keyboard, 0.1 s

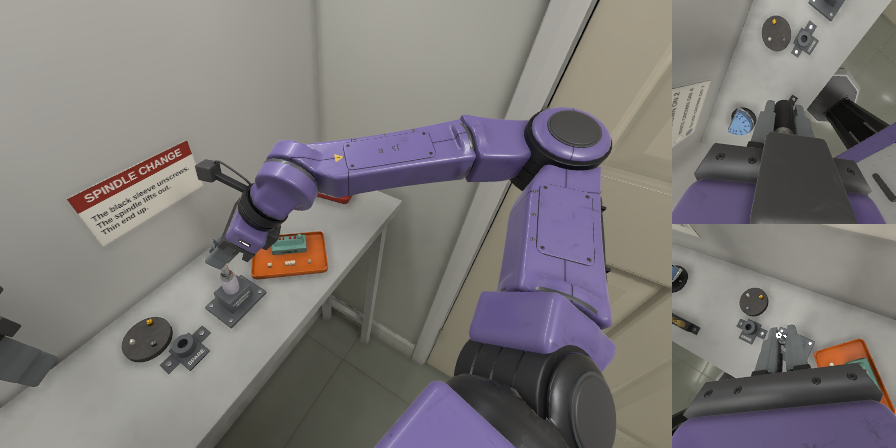R -193 398 338, -65 76 0, 2 2 100, 12. L -304 305 125, -4 98 17, 97 7 -23, 27. Base. Camera 533, 0 69 72, 100 0 0

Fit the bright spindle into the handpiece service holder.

R> f3 x12 L> x27
